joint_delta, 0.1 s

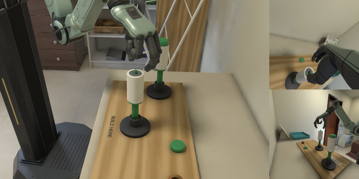R joints 36 20 120 -2 -101 -1, 538 -313 1089, 0 -4 -100, 81 -59 3, 59, tips 19 17 148, 31 95 150, 8 95 150, -13 49 80. Torso joints 734. Camera 638 -983 1448, -14 81 -57, 98 18 0

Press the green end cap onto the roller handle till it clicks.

R455526442426521590499t500500500i500500500m500500500r500500500
